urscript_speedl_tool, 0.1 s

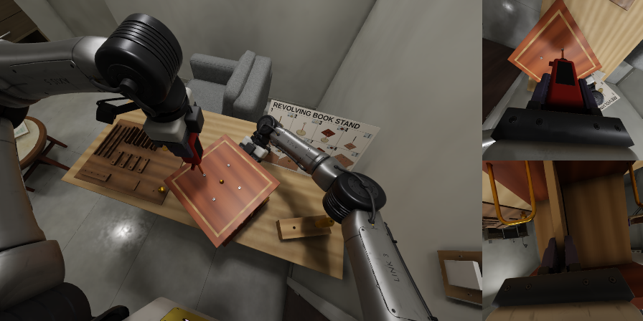R 0 577 273, -59 57 -57, 70 0 -71, 12. L -116 299 197, 0 100 0, 11 0 99, 42. Base. Head 17 63. Camera 766, 0 89 45, 100 0 0

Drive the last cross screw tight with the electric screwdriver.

speedl(in_tool([0.000, 0.000, 0.000, 0.00, 0.00, 0.00]), a=5) # right
rq_move(230) # right
speedl(in_tool([0.001, -0.005, 0.003, 0.00, 0.00, 0.00]), a=5) # left
rq_move(167) # left
set_base([0.000, 0.000, 0.00])
set_head([0.00, 0.00])
